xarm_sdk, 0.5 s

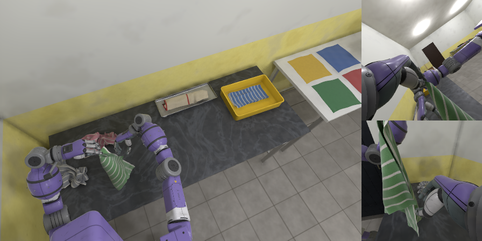R 560 -64 280, -50 30 -81, 41 91 8, 28, tips 15 25 124, 21 68 125, 4 68 125, -13 69 122. L 507 7 488, -6 -67 -74, 6 74 -67, 0, tips 14 -47 123, 21 -53 126, 4 -45 125, -12 -47 121. Base. Camera 94 -214 1308, 45 -19 -87, -38 -92 0
right.set_servo_cartesian([560.2, -63.8, 280.3, 174.1, -35.5, 159.2])
right.set_gripper_position(249)
right.move_thumb(15.1, 25.2, 124.3)
right.move_index(20.8, 68.2, 125.1)
right.move_middle(4.0, 68.5, 125.4)
right.move_ring(-12.9, 68.6, 122.0)
left.set_servo_cartesian([507.3, 6.7, 487.7, -138.0, -0.1, 175.1])
left.set_gripper_position(0)
left.move_thumb(14.2, -46.5, 123.4)
left.move_index(21.5, -52.7, 126.2)
left.move_middle(4.3, -45.4, 125.0)
left.move_ring(-12.4, -47.3, 121.2)
base.move(0.0, 0.0, 0.0)

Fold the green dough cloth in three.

right.set_servo_cartesian([539.1, -62.5, 271.5, 173.9, -35.7, 159.6])
right.set_gripper_position(250)
right.move_thumb(14.9, 25.2, 124.1)
right.move_index(20.8, 68.4, 125.2)
right.move_middle(4.0, 68.4, 125.6)
right.move_ring(-13.0, 68.5, 122.1)
left.set_servo_cartesian([507.2, 6.6, 487.8, -138.0, -0.1, 175.1])
left.move_thumb(19.8, -80.5, 103.0)
left.move_index(18.9, -28.7, 114.2)
left.move_middle(5.2, -35.4, 119.0)
left.move_ring(-12.4, -48.1, 121.1)
base.move(0.1, 0.2, 0.0)
